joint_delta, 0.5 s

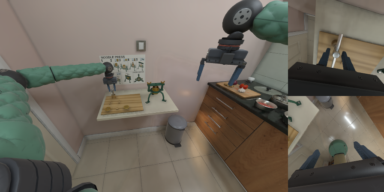R joints 112 39 -84 115 114 -100 79, 616 -80 362, 0 0 -100, 0 -100 0, 110. L joints 111 74 -115 96 95 -84 53, 732 624 89, 0 0 -100, 54 -84 0, 37. Torso joints 564. Camera 143 40 533, 76 34 -55, 41 -91 0

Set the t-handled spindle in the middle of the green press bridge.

L499499500499499499501463
